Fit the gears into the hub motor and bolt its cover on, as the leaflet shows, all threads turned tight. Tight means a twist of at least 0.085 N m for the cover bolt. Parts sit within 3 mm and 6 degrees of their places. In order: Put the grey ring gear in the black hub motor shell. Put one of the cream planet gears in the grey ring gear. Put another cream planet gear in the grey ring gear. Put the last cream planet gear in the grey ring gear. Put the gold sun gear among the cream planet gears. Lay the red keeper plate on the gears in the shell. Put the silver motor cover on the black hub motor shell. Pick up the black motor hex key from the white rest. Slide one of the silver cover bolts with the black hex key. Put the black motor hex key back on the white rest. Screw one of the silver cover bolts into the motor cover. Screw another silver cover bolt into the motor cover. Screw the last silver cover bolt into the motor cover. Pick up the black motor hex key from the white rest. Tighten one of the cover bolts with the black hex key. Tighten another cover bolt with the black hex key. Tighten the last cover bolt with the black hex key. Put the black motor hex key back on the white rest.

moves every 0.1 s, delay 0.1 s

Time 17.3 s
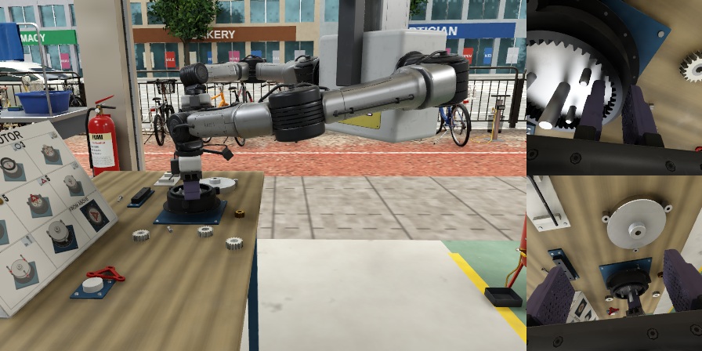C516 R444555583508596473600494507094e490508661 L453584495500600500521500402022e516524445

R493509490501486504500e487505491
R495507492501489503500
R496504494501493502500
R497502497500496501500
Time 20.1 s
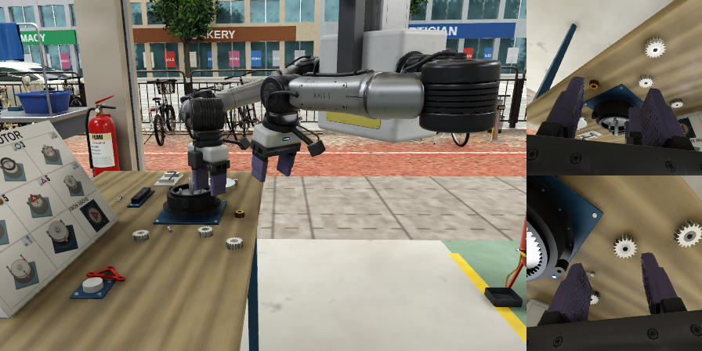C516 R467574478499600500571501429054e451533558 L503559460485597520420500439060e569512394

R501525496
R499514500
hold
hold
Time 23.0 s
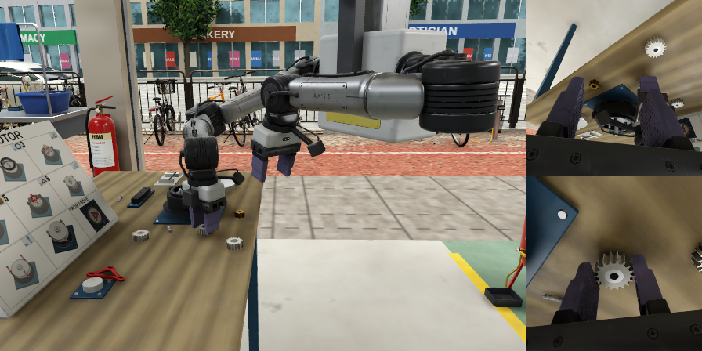C516 R464593471500600500576500435038e456542552 L503560460485597520420500439060e569512394

R493457521500494500500e486475520
R490459534500489500500
R486467546500486500500
R484477553500484500500
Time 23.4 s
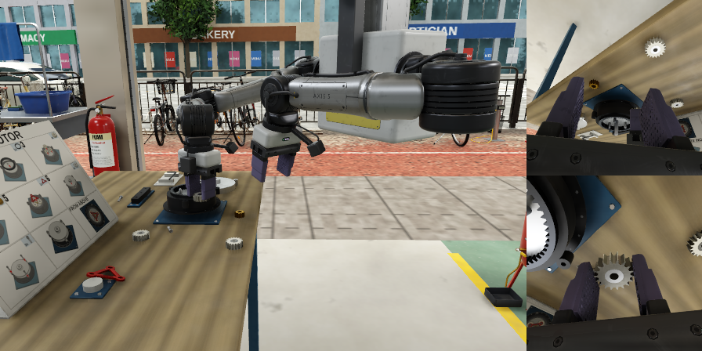C516 R460576482500600500583500445038e450533561 L503560460485597520420500439060e569512394

R484483557501482500500
R484486557501482500500
R485489552501484500500
R488501538501488500500
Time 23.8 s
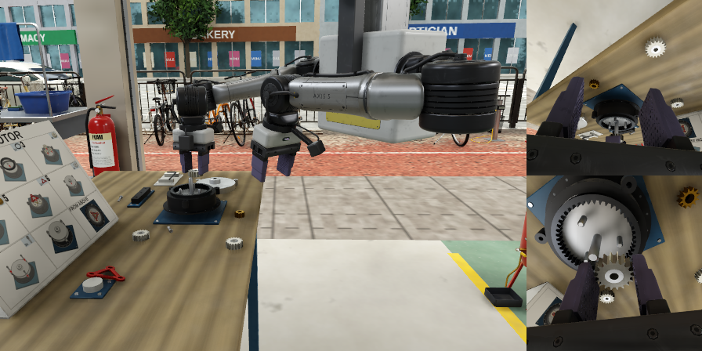C516 R453568506499600500595501467038e447528585 L503560460485597520420500439060e569512394

R493513523500493499500e503499524
R498520510500497499500e503505512
R499519503e502507503
R500512500
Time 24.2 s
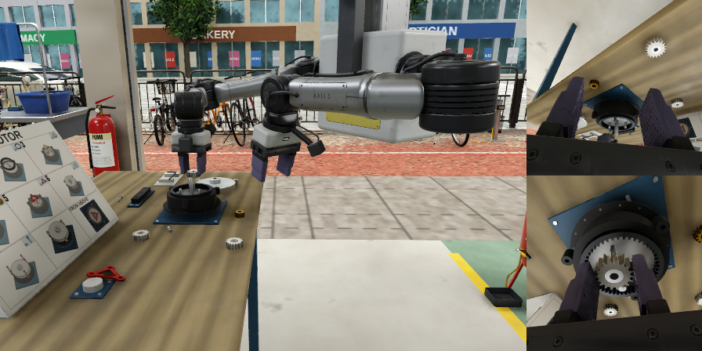C516 R451574515500600500597500476038e448527597 L503559460485597520420500439060e569512394

R500504500
hold
hold
R499501500
R498503500
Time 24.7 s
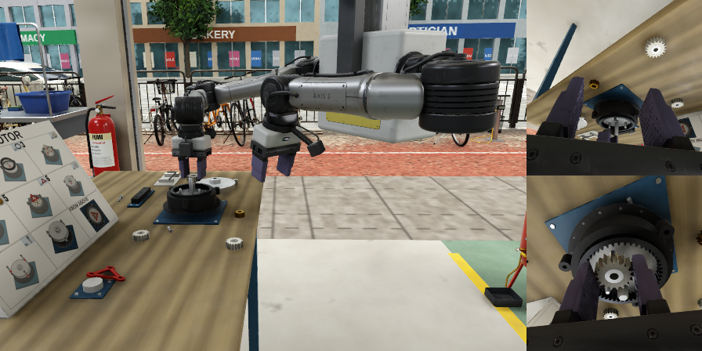C516 R451576515500600500597500476038e448529597 L503560460485597520420500439060e569512394

R498505500
R499505500
R500505500
R500506500
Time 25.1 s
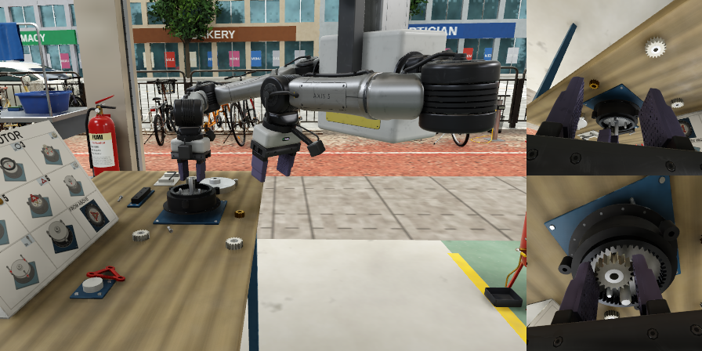C516 R450578515500600500597500476038e448529597 L503560460485597520420500439060e569512394

R500506500
R500506500
R500506500
R500505500
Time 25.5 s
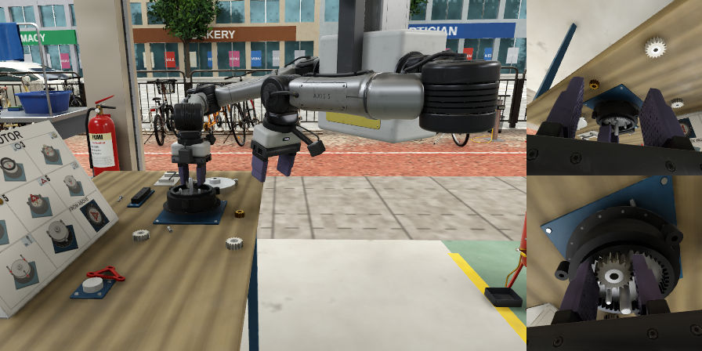C516 R450581515500600500597500476038e449531597 L503560460485597520420500439060e569512394

R500503500
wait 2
R500500500500500500510
R500500500500500500507
hold
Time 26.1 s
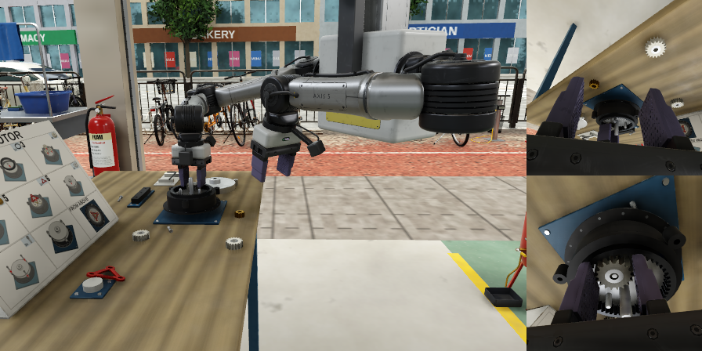C516 R450582515500600500597500476038e449531597 L503560460485597520420500439060e569512394

hold
hold
hold
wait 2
R499487498
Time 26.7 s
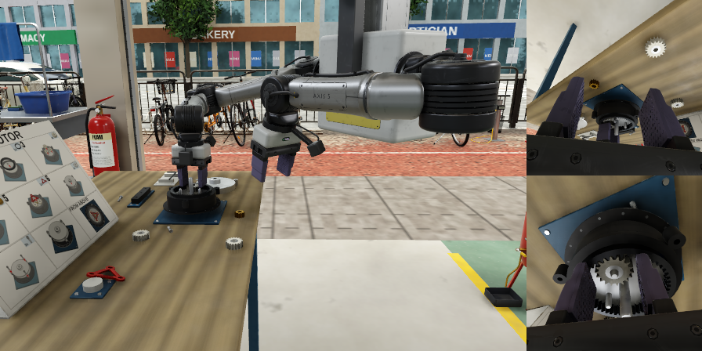C516 R450582515500600500597500476045e449531597 L503560460485597520420500439060e569512394

R496474492500501500509
R487471475500503500500
R479477458500504500500
R475486447500505500500
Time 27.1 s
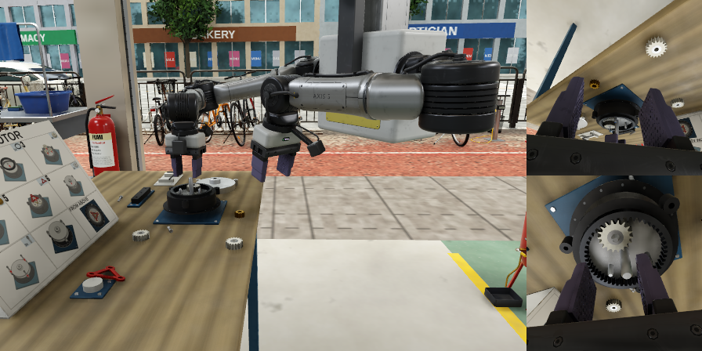C516 R446572508500600500596500473049e447528592 L503560460485597520420500439060e569512394

R472496443500505501500
R471502442500505501500e505496440
R472506444500506501500e509495438
R477517454500505501500
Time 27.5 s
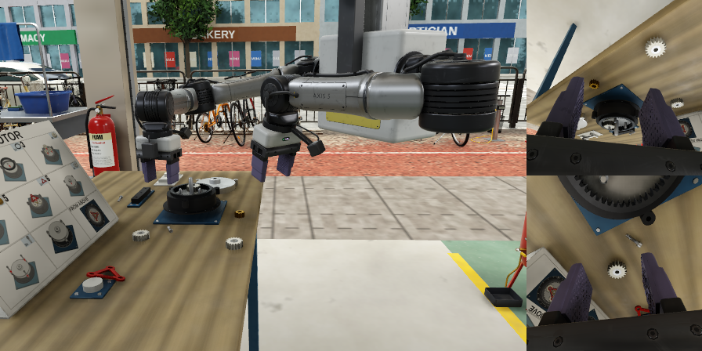C516 R435570483500600500594500466054e448526567 L503560460485597520420500439060e569512394

R484529467499503501500
R491533483
R496529493500501500500
R497517499
